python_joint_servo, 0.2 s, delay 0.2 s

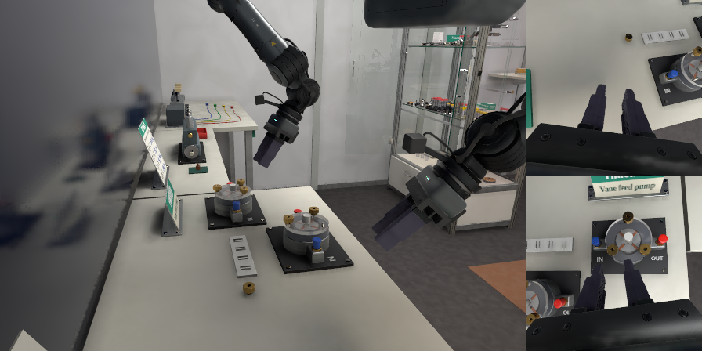R joints 85 27 -146 129 -46 -70 8, 320 -213 1001, 55 -6 -84, -11 -99 0, 29. L joints 24 80 -87 125 9 -22 -125, 331 263 1007, 55 -38 -74, -58 -82 -1, 26. Torso joints 639. Base. Camera 742 681 1299, -41 -85 -33, -90 43 -1
right.servo_j([1.490, 0.466, -2.555, 2.255, -0.802, -1.213, 0.142])
right.gripper.move(0.029)
left.servo_j([0.426, 1.401, -1.525, 2.185, 0.163, -0.381, -2.189])
left.gripper.move(0.026)
torso.move(0.639)
base.move(0.000, 0.000, 0.000)

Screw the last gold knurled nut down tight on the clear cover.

right.servo_j([1.492, 0.472, -2.555, 2.256, -0.794, -1.212, 0.131])
left.servo_j([0.556, 1.162, -1.494, 2.119, -0.122, -0.771, -1.786])
left.gripper.move(0.040)
